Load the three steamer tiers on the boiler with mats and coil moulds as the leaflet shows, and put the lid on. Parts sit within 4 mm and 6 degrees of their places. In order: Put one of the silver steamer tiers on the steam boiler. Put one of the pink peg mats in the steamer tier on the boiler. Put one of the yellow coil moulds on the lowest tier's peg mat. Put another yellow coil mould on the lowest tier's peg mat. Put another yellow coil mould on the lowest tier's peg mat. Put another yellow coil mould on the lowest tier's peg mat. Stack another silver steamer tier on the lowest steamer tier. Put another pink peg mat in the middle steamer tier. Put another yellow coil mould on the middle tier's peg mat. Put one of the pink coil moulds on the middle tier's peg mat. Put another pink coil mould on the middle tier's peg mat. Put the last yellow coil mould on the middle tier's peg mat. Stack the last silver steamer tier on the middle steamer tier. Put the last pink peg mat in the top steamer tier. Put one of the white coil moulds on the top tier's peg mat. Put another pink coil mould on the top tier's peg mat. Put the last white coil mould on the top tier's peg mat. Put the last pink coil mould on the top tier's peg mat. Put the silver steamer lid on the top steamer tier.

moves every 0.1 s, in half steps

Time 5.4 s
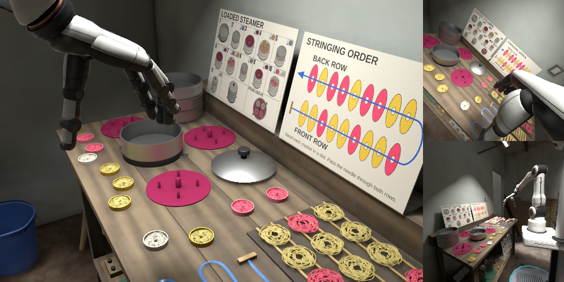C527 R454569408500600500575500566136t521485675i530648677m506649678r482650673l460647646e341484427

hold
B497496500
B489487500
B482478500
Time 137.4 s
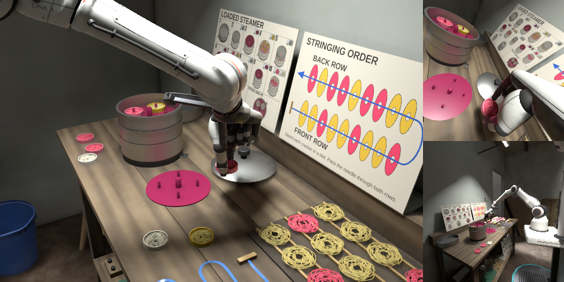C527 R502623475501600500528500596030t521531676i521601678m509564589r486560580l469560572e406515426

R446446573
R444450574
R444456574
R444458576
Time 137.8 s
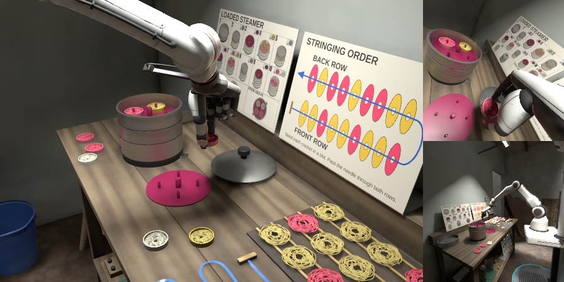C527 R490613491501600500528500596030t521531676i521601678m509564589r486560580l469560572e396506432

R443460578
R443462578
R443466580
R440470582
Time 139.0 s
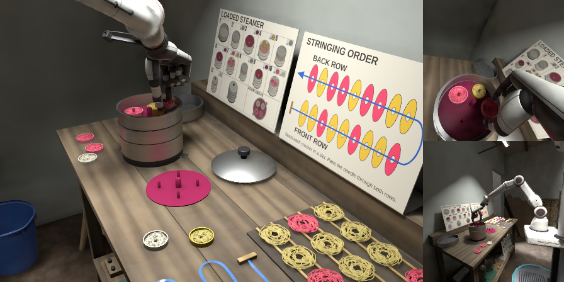C527 R459607534500600499528501596030t521531676i521601678m509564589r486560580l469560572e379499445

R498518498
hold
hold
hold
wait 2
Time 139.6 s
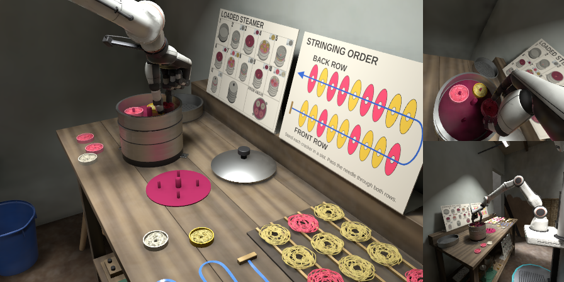C527 R459609534500600500528500596030t521531676i521601678m509564589r486560580l469560572e380499445

R500498498
R501498496
hold
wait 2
R498500498
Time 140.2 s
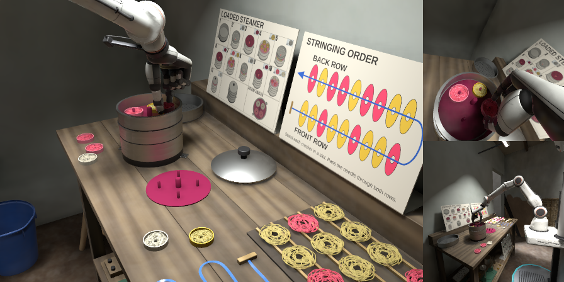C527 R460609533500600500528500596030t521531676i521601678m509564589r486560580l469560572e380499445

R498504500
R498508500
R498508500
R498508498
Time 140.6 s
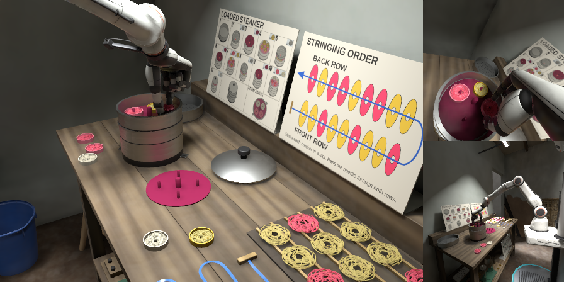C527 R460610533500600500528500596030t521531676i521601678m509564589r486560580l469560572e380500446

R498508498
R500510498
R500508498
R498508498
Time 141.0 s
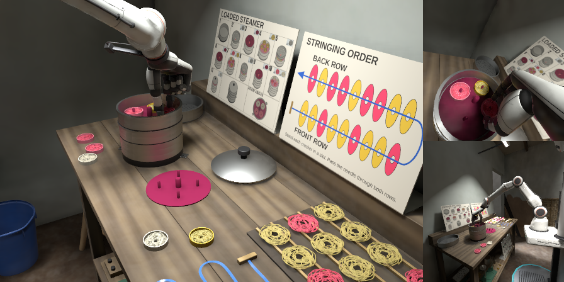C527 R460613533500600500528500596030t521531676i521601678m509564589r486560580l469560572e381500446

R498506498
R498508498
R498508498
R498506498t501507499i501494499
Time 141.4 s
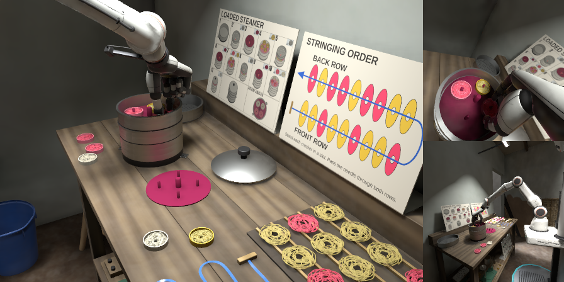C527 R460615533500600500528500596030t521531676i521601678m509564589r486560580l469560572e382501447

Rt500499500i500499500
Ri500501500
Rt500498500i500501500
Rt500498500i500502500
Rt500498500i500503500
Rt500496500i500505500m500499506r500500504l501497503
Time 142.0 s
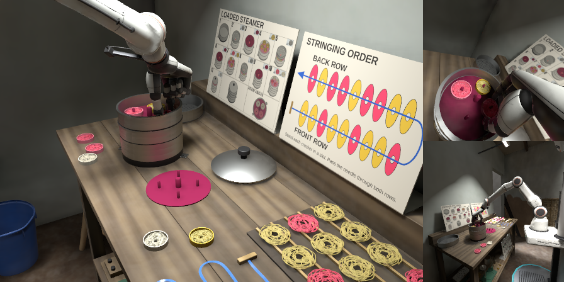C527 R460615533500600500528500596035t521528677i521604678m509564589r486560580l469560572e382501447

Rm500498510r500498505l500498504
Rm500498511r501496506l501497508
Rm500500508r500498508l500499505
Rm500500506
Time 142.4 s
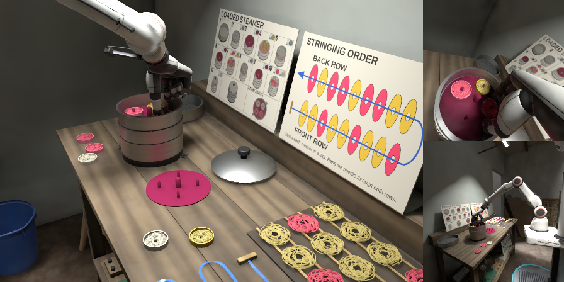C527 R460615533500600500528500596039t521525677i521608678m509561602r486556588l469556580e382501447

Rr500501505l501500502
Rr500500503l501500502
Rl501500502
Rl500500502
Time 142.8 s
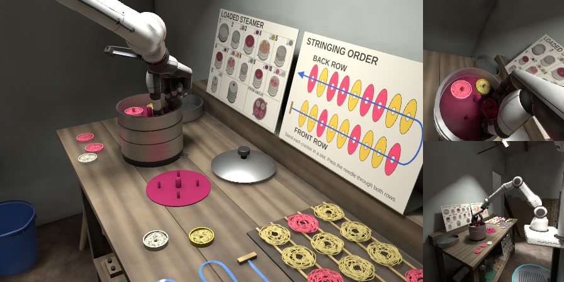C527 R460615533500600500528500596039t521524677i521608678m509561605r486557593l470556582e382501447

R500488500r500500501l500500502
R500470500
R498452498t500497500i500503500l501499501
R497442495500502500500
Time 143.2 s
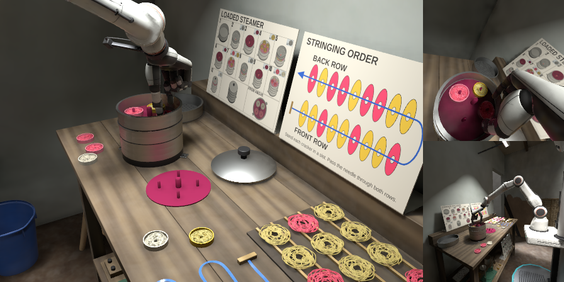C527 R460608533501600500528500596041t521523677i521610678m509561605r486557594l470556584e380500446

R503446484500504500500
R507460465500508500500
R515482438500512502500
R522498415500516502500
